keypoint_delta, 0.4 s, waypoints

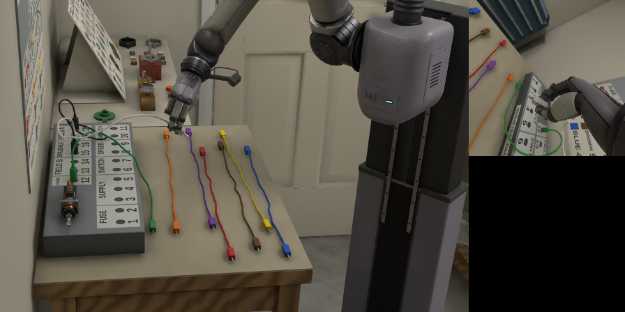R -92 650 1517, -32 94 -13, -17 -19 -97, 8, tips 13 29 104, 20 50 105, 5 51 105, -8 34 49. Base. Camera 1700, 2 42 91, 100 -5 0

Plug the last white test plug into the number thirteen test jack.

R465492496399437513404441529t502514495i499492497m500493497r500501498 B500500500
